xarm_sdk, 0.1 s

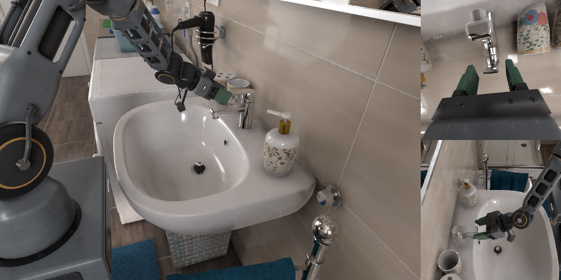R 544 325 1002, 86 0 -51, 0 100 0, 54. Camera 259 -405 1333, 27 79 -54, 95 -31 1
arm.set_servo_cartesian([544.5, 325.5, 1002.1, 179.9, 59.3, -180.0])
arm.set_gripper_position(490)

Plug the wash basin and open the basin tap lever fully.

arm.set_servo_cartesian([568.5, 325.4, 998.3, 180.1, 59.9, -179.8])
